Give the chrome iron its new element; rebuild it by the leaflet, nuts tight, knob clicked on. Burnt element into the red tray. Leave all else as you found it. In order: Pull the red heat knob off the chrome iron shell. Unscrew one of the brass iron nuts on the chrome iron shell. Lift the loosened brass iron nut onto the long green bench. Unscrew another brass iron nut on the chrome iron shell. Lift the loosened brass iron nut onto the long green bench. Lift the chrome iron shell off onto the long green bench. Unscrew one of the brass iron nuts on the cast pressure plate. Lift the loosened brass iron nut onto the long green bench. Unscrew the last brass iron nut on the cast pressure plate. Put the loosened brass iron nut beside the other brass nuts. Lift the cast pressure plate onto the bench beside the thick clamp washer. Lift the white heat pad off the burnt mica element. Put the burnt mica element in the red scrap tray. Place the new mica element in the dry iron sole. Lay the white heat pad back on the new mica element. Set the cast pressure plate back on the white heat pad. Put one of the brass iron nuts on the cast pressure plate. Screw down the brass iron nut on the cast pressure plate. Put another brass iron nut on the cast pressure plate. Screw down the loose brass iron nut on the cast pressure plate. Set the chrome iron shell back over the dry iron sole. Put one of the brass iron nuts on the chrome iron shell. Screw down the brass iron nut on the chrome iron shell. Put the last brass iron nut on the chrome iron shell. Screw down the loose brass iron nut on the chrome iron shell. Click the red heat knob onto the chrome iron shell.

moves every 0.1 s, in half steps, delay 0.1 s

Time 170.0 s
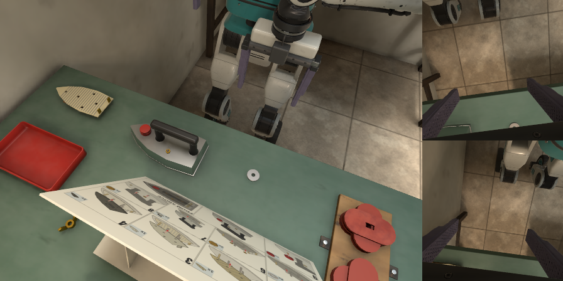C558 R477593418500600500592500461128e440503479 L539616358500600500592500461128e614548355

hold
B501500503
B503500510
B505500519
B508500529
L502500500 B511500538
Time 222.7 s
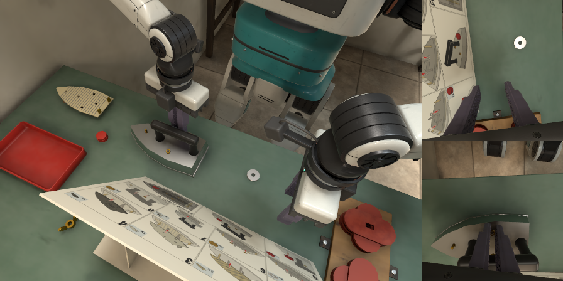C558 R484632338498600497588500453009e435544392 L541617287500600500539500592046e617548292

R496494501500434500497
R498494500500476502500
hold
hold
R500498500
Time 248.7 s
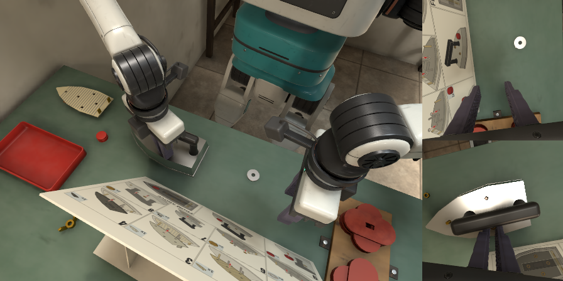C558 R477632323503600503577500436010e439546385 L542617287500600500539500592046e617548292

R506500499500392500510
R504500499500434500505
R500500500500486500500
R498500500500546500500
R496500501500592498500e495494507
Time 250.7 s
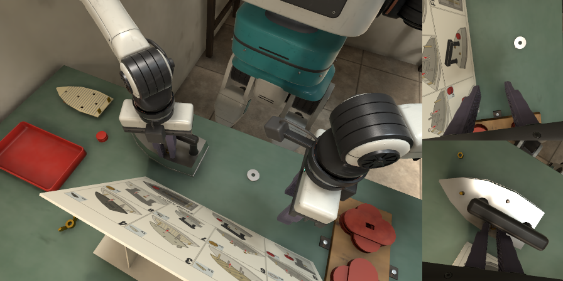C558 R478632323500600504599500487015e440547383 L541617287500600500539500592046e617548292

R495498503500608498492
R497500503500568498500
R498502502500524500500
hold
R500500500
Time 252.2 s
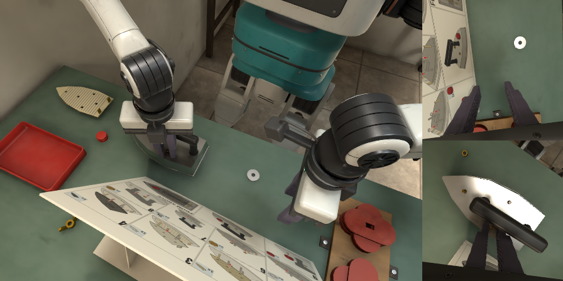C558 R478632323500600504600500501019e440547383 L542617287500600500539500592046e617547292

R494498501500614500500
R495498503500608500492
R497500503500566500500
R500500500500524500500
R500500500500504500500
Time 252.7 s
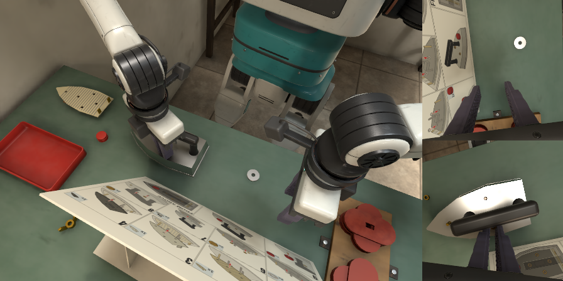C558 R477632323503600503567500425010e439546385 L541617287500600500539500592046e617548292

R500500500500492500500
R502500500500450500490
R505500497500406500500e506504490
R506500499500386500500
R506500499500392500510
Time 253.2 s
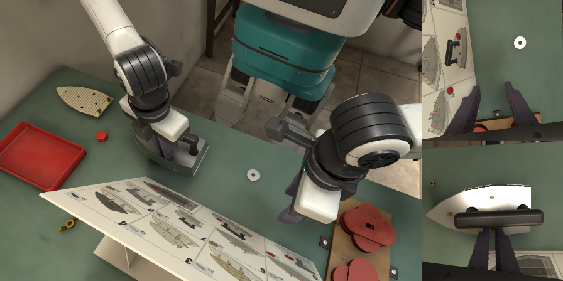C558 R477632323502600503588500453010e440546384 L542617287500600500539500592046e617548292

R504500499500434500505
R502500500500486500500
R498500500500546500500e500490502
R494500501500592500500
R492500502500612500500
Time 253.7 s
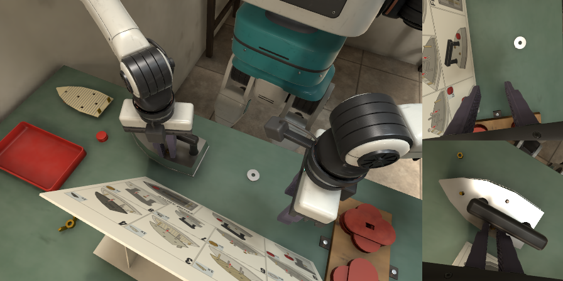C558 R478632323500600504599500487015e441547383 L541617287500600500539500592046e617548292

R495500503500608498492
R498500502500568500500
R500500502500524500500
hold
R500500500500492500497
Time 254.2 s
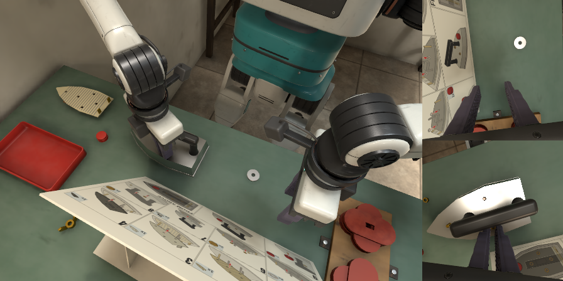C558 R477632323503600502565500424009e439546385 L541617287500600500539500592046e617548292

R504500499500450500497
R505500497500406500497e506502490
R506500499500386500497
R506500499500392500506
R504500499500434500500
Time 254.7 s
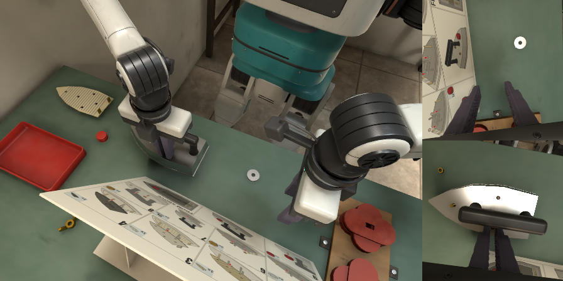C558 R478632323501600503596500473009e440547383 L542617287500600500539500592046e617547292

R502500500500478500500
hold
R500500500
hold
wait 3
R498500500502548500500
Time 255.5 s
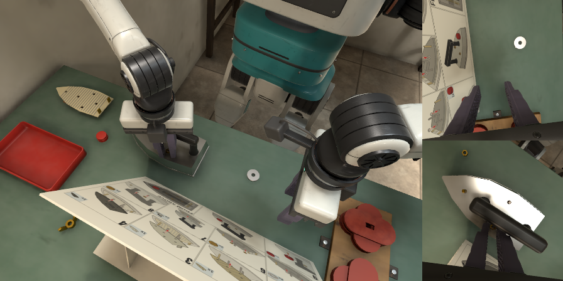C558 R478632323500600503600500502015e440547383 L542617287500600500539500592046e617547292

R494500501502596500500e499490504
R492500502500614500500
R495498503500608500492
R498500502500568500500
R498500500500524500500
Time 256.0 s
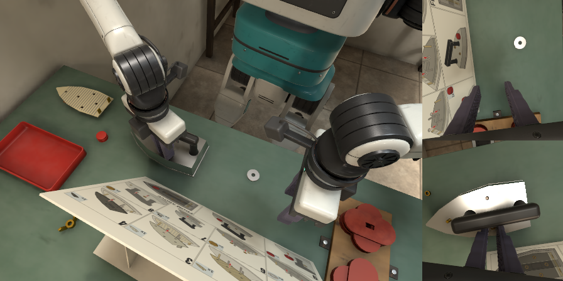C558 R477632323503600503569500427015e440546384 L541617287500600500539500592046e617548292

hold
R500500500
hold
R500500500500492500497
R502500500500450500497
R505500497500406500497
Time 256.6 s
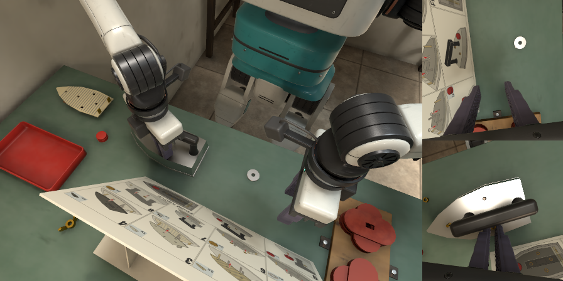C558 R477632323503600503567500426009e439546385 L542617287500600500539500592046e617548292

R506500499500386500497e508504488
R506500499500392500506
R504500499500434500500
R500500500500486500500
R498500500500546500500
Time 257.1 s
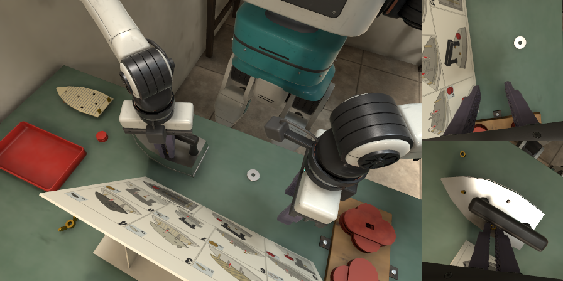C558 R478632323500600504600500501009e441547382 L542617287500600500539500592046e617547292

R496500501500592500500
R494500501500612500500e494486511
R495500503500608500492
R497498503500568500500
R498500502500524500500
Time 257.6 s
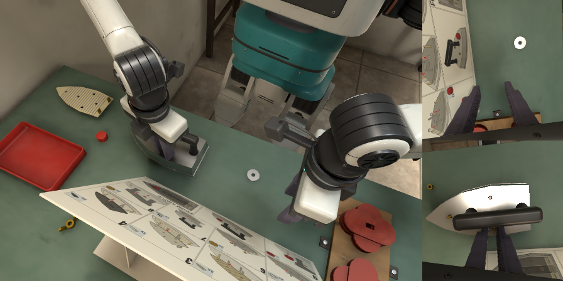C558 R477632323503600503573500432015e440545384 L542617287500600500539500592046e617548292

hold
R500500500500492500500
R502500498500450500497
R503500497500406500497
R505500497500386500497
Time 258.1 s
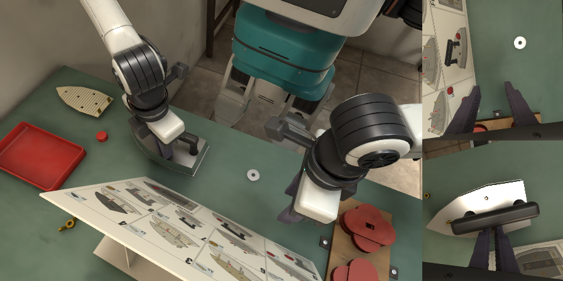C558 R477632323503600503577500436009e440546384 L542617287500600500539500592046e617547292

R506500499500392500506e506504490
R504500499500434500500
R500500500500486500500
R498500500500546500500
R496500501500592500500
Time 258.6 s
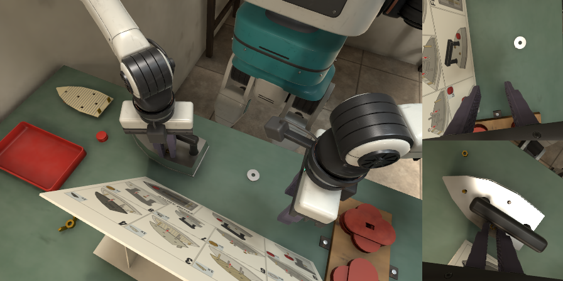C558 R478632323500600504600500501015e441547383 L542617287500600500539500592046e617547292

R494500501500612500500e496488509
R495500503500608500492
R497500503500568500500
R498500502500524500500
R500500500
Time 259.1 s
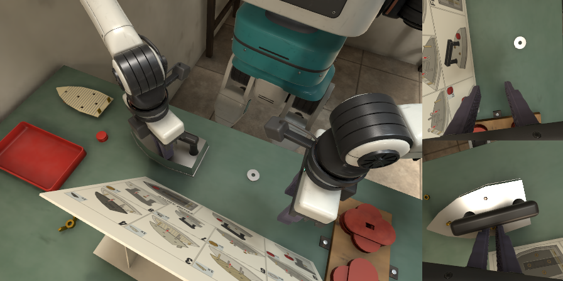C558 R477632323503600503567500426010e439545385 L542617287500600500539500592046e617548292

R500500500500492500500
R502500498500450500496
R505500497500406500500
R506500499500386500504
R506500499500392500510e505504493
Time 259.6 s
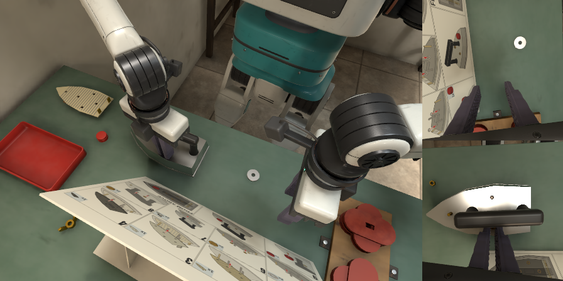C558 R477632323502600504588500453009e440547384 L542617287500600500539500592046e617548292

R504500499500434500506
R502500500500486500500
R498500500500546500500
R494500501500594500500
R494500501500614500500e494488511
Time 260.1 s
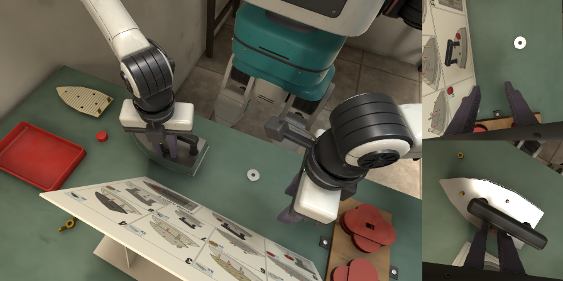C558 R478632323500600504599500487015e440547383 L542617287500600500539500592046e617547292

R495500503500608500492
R497500503500566500500
R498498500500524500500
R500498500500504500500
R500498500500492500500
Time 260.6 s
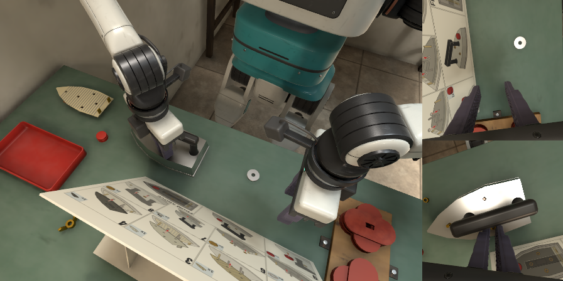C558 R477632323503600503565500424010e439546385 L541617287500600500539500592046e617548292

R502498498500450500490
R505498497500406500500
R505498497500386500500e506504490
R506498499500392500510
R504500499500434500505
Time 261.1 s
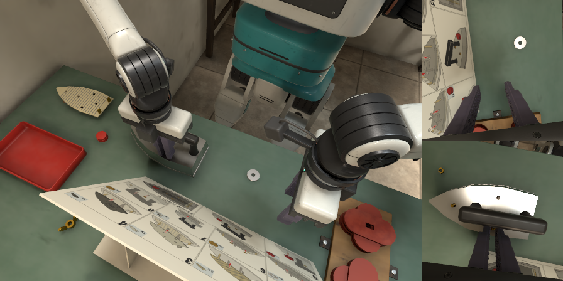C558 R478632323501600504596500474010e440547383 L541617287500600500539500592046e617548292

R500500500500486500500
R498500500500546500500
R494500501500592500500e497488507
R495500503500612500500
R495498503500608500492
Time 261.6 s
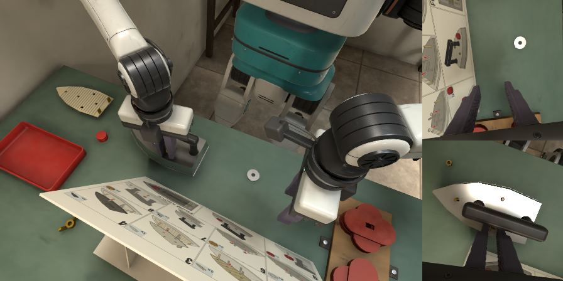C558 R478632323501600504595500467015e440546383 L542617287500600500539500592046e617548292

R498500502500568500500
R498500500500524500500
hold
R500500500500492500497
R502498498500450500500
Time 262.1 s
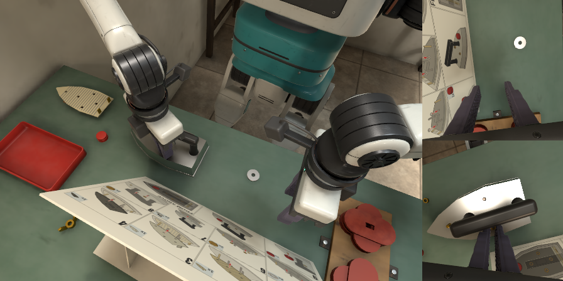C558 R477632323503600503565500424009e439546385 L542617287500600500539500592046e617548292

R503496497500406500497
R505496497500388500500
R506494499500392500500e507496492
R504494499500432500500
R502494500500476500500
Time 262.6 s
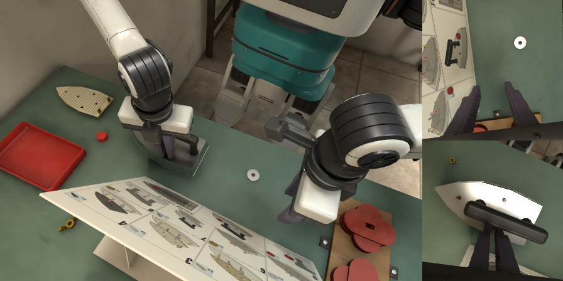C558 R478632323500600504600500493009e441547383 L541617287500600500539500592046e617548292

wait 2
R500496500
R500500500500500500506
hold
R500500500500510500500
R498500500500550500500
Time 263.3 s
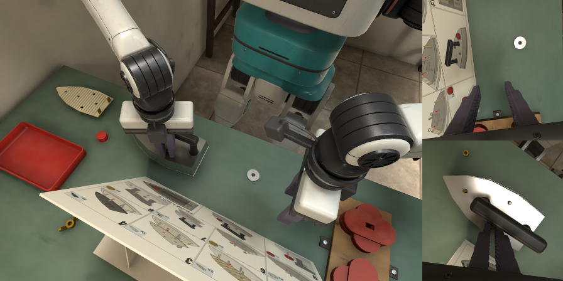C558 R478632323500600504600500504009e441547382 L541617287500600500539500592046e617548292

R494500501500594500500
R493500504500612500500
R495500505500608500492
R497502503500568500500
hold
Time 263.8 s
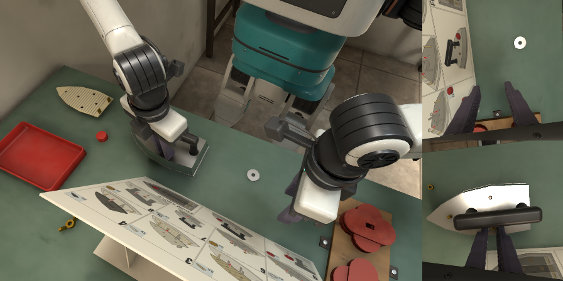C558 R477632323503600503573500432015e439546385 L541617287500600500539500592046e617548292

hold
R502500502500500500500
hold
R502500500500492500497
R504498499500450500497e507494492
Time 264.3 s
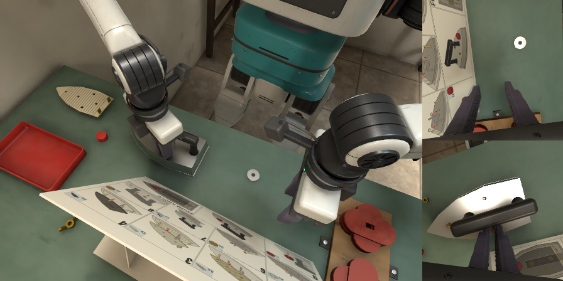C558 R477632323503600502565500424009e439546385 L541617287500600500539500592046e617548292

R506496499500406500497
R506496499502386500497
R506494499502390500500
R504494501500432500500
R502494502500476500500
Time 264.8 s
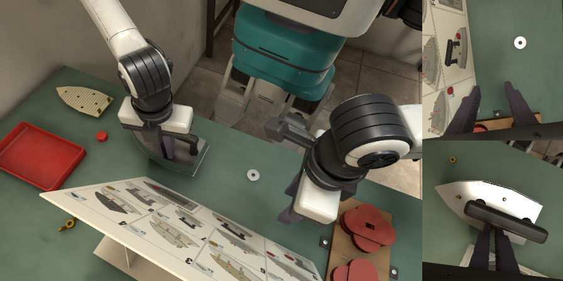C558 R478632322500600504600500493009e441547383 L541617287500600500539500592046e617548292

hold
hold
R500496502
R500500502500502500506
hold
R500500500502510500500
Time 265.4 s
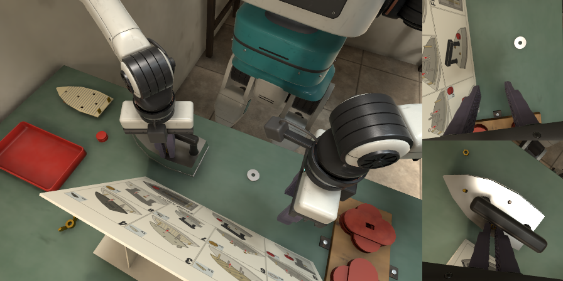C558 R478632322500600503600500503009e440548383 L541617287500600500539500592046e617548292

R497500503502550500500
R494500501500592500500e495492507
R494500501500612500500
R494500501500608500492
R497500503500568500500
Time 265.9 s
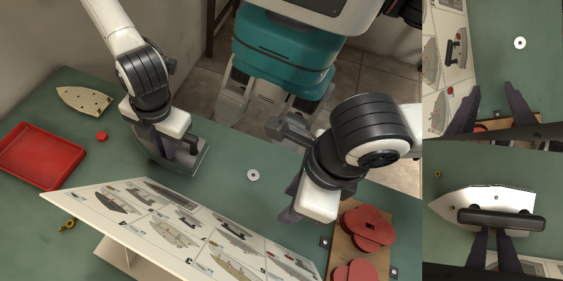C558 R478632323502600503585500447015e440547384 L541617287500600500539500592046e617547292

hold
hold
R500500500500500500500
hold
R500500500500492500500
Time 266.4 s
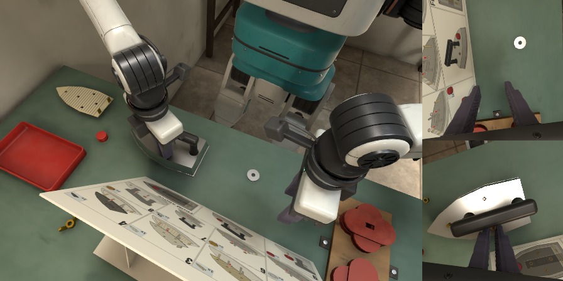C558 R477632323503600503565500424010e439546385 L542617287500600500539500592046e617547292

R502498498500450500497e505496495
R505498497500406500497
R505496497500388500497
R506494499500392500497
R504494499500432500500
